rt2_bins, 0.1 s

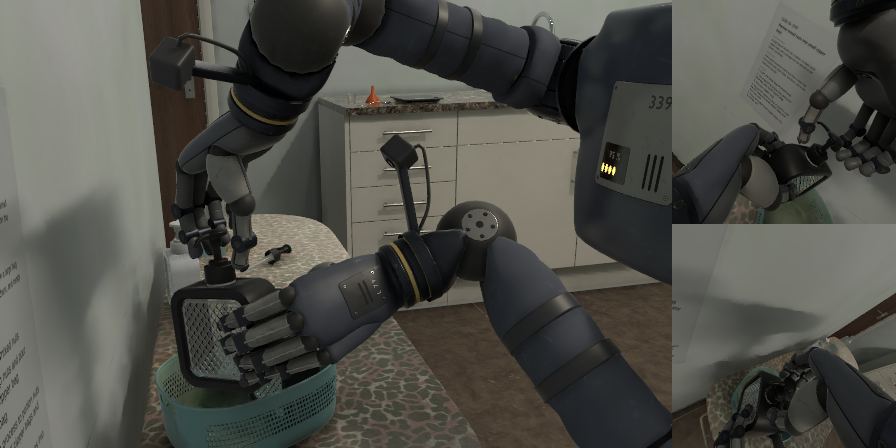R 556 8 951, 0 0 -100, 57 -82 0, 45, tips 15 17 124, 21 77 126, 4 76 125, -12 77 121, -27 78 110. L 536 30 887, 70 -55 -44, -63 -77 -4, 34, tips 11 -20 124, 21 -69 125, 5 -70 125, -12 -71 121, -28 -88 110. Camera 555 565 1126, -19 -94 -27, -98 20 -3

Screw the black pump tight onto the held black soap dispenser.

0 128 128 128 128 128 128 138 128 128 128 128 128 128 128 128 128 128 128 128 128 128 128 128 128 128 128 128 128 204 128 128 128 128 128 128 128 128 128 128 128 128 128 128 128
